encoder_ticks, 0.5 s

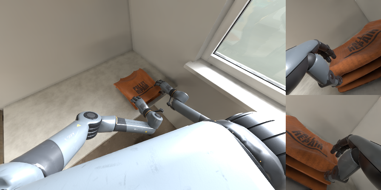R joints -14 40 -23 96 15 7 18, 525 -287 77, 56 22 -80, 75 27 60, 54, tips 17 11 123, 27 81 124, 6 81 125, -16 81 121. L joints 50 -1 -113 73 -3 -109 136, 447 -89 76, 55 21 -81, -76 -29 -58, 52, tips 17 -12 123, 27 -81 125, 6 -81 124, -16 -81 121. Torso joints 789. Base. Head -18 58. Camera 116 -21 730, 50 -16 -85, -31 -95 0
1886,2509,1790,3138,2213,2126,2255,54,17,11,123,27,81,124,6,81,125,-16,81,121,2622,2034,763,2876,2017,811,3590,52,17,-12,123,27,-81,125,6,-81,124,-16,-81,121,789,0,0,2048,1843,2708

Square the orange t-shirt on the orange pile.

1863,2522,1799,3165,2211,2116,2261,53,17,12,123,27,82,125,6,81,124,-16,82,121,2619,2035,769,2896,2014,797,3585,52,16,-12,123,26,-81,125,6,-82,124,-15,-81,121,789,0,0,2048,1843,2708
